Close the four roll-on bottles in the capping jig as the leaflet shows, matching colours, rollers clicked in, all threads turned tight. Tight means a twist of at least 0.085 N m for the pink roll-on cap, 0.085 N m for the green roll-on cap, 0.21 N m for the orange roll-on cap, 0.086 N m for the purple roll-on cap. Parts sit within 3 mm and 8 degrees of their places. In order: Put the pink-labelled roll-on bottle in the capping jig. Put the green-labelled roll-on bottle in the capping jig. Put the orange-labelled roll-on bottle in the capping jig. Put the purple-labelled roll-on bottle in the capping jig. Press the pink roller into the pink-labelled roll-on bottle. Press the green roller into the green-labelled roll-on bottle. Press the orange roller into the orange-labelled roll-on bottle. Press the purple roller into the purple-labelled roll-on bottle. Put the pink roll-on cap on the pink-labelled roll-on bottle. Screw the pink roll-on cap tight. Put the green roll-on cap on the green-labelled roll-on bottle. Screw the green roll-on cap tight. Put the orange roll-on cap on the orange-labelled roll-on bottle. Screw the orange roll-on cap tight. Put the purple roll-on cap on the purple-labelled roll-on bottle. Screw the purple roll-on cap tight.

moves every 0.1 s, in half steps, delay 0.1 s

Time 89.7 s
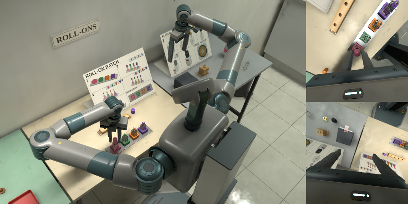C547 R549757586500600501437501422128e627721574 L469815474500600500600500504033e408745416

L501498498500352500500e500506500
L501498498500352500500
L499498497502352501500
L499498497502358501500e500500500
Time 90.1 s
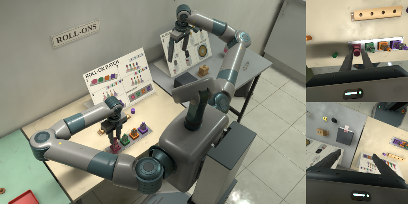C547 R549757586500600501437501422128e627720574 L470815474500600500563500578033e408746416

L499498497500394500500
L501498498500440500467
L501498498
hold
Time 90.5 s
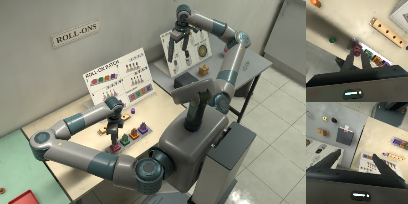C547 R549757586500600501437501422128e627721574 L469815474500600500512500599023e408746416

hold
L501498498500506500500
L501498498500544500500
L501498498500590500500
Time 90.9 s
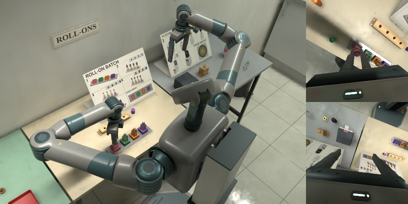C547 R549757586500600501437501422128e627721574 L469815474500600500513500599023e408746416

L501500498500626500500
L501500498500640500500e498494499
L499500497500646500500
L499500497500648500500
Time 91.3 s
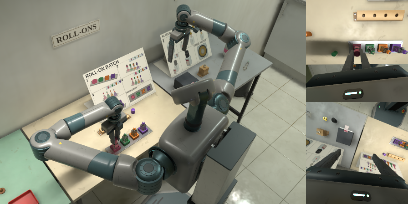C547 R549757586500600501437501422128e627721574 L469815474500600500573500569023e408746416

L499500497500648500500
L499500497500648500500e497498496
L499500497500648500500
L499500497500648500500
